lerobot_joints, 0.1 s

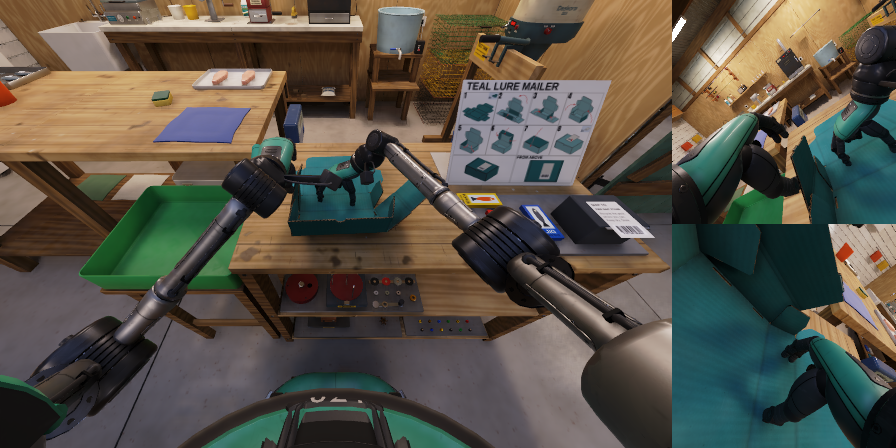R joints 62 7 -46 46 71 -68 -57, 607 -3 17, 1 2 -100, 24 97 2, 83, tips 15 -2 125, 24 96 126, 6 97 126, -10 40 66, -21 39 60. L joints 29 25 -36 126 -11 -81 46, 526 103 181, 50 4 -87, -87 -5 -50, 62, tips 15 -8 124, 24 -86 126, 6 -86 126, -10 -40 66, -21 -39 60. Torso joints 286. Base. Head 0 46. Camera 113 -1 496, 64 0 -77, 0 -100 0
{"right_j1.pos": 62.3, "right_j2.pos": 6.8, "right_j3.pos": -46.0, "right_j4.pos": 45.7, "right_j5.pos": 71.5, "right_j6.pos": -67.6, "right_j7.pos": -56.7, "right_grip.pos": 87, "right_thumb_x.pos": 15.3, "right_thumb_y.pos": -1.7, "right_thumb_z.pos": 124.5, "right_index_x.pos": 23.6, "right_index_y.pos": 96.0, "right_index_z.pos": 125.5, "right_middle_x.pos": 5.9, "right_middle_y.pos": 96.6, "right_middle_z.pos": 125.8, "right_ring_x.pos": -10.0, "right_ring_y.pos": 40.2, "right_ring_z.pos": 65.9, "right_little_x.pos": -21.5, "right_little_y.pos": 39.0, "right_little_z.pos": 59.6, "left_j1.pos": 28.9, "left_j2.pos": 25.2, "left_j3.pos": -36.4, "left_j4.pos": 126.3, "left_j5.pos": -11.4, "left_j6.pos": -81.4, "left_j7.pos": 45.8, "left_grip.pos": 65, "left_thumb_x.pos": 14.9, "left_thumb_y.pos": -8.2, "left_thumb_z.pos": 124.3, "left_index_x.pos": 23.7, "left_index_y.pos": -85.5, "left_index_z.pos": 125.9, "left_middle_x.pos": 6.4, "left_middle_y.pos": -85.7, "left_middle_z.pos": 125.6, "left_ring_x.pos": -9.8, "left_ring_y.pos": -40.3, "left_ring_z.pos": 66.4, "left_little_x.pos": -21.3, "left_little_y.pos": -38.9, "left_little_z.pos": 59.8, "t1.pos": 285.7, "forward.pos": 0.0, "left.pos": 0.0, "turn_left.pos": 0.0, "pan.pos": -0.1, "tilt.pos": 45.7}

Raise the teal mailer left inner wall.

{"right_j1.pos": 62.6, "right_j2.pos": 5.8, "right_j3.pos": -46.4, "right_j4.pos": 43.4, "right_j5.pos": 71.1, "right_j6.pos": -67.5, "right_j7.pos": -57.1, "right_grip.pos": 92, "right_thumb_x.pos": 16.1, "right_thumb_y.pos": -2.9, "right_thumb_z.pos": 125.2, "right_index_x.pos": 23.5, "right_index_y.pos": 96.3, "right_index_z.pos": 125.1, "right_middle_x.pos": 4.9, "right_middle_y.pos": 105.6, "right_middle_z.pos": 125.8, "right_ring_x.pos": -10.0, "right_ring_y.pos": 40.2, "right_ring_z.pos": 66.0, "right_little_x.pos": -21.2, "right_little_y.pos": 39.0, "right_little_z.pos": 59.7, "left_j1.pos": 29.7, "left_j2.pos": 23.5, "left_j3.pos": -37.1, "left_j4.pos": 125.2, "left_j5.pos": -11.5, "left_j6.pos": -82.1, "left_j7.pos": 46.0, "left_grip.pos": 65, "left_thumb_x.pos": 16.7, "left_thumb_y.pos": -8.6, "left_thumb_z.pos": 124.3, "left_index_x.pos": 23.7, "left_index_y.pos": -85.6, "left_index_z.pos": 125.9, "left_middle_x.pos": 6.4, "left_middle_y.pos": -85.9, "left_middle_z.pos": 125.6, "left_ring_x.pos": -9.9, "left_ring_y.pos": -40.3, "left_ring_z.pos": 66.4, "left_little_x.pos": -21.1, "left_little_y.pos": -38.9, "left_little_z.pos": 59.9, "t1.pos": 284.7, "forward.pos": -0.1, "left.pos": 0.0, "turn_left.pos": 0.0, "pan.pos": -0.1, "tilt.pos": 45.7}
